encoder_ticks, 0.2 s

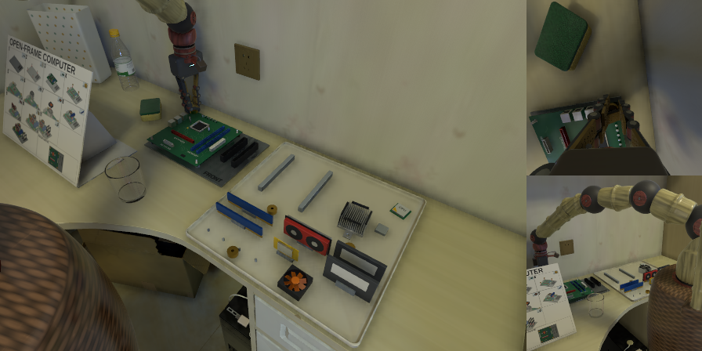R joints -6 70 13 41 1 57 -57, 828 85 820, -3 1 -100, 88 -47 -3, 17. Torso joints 313. Base. Camera -2 -407 1379, 70 21 -68, 29 -96 0
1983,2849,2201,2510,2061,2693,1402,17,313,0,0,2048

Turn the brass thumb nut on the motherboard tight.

1982,2845,2202,2512,2056,2688,1406,27,313,0,0,2048
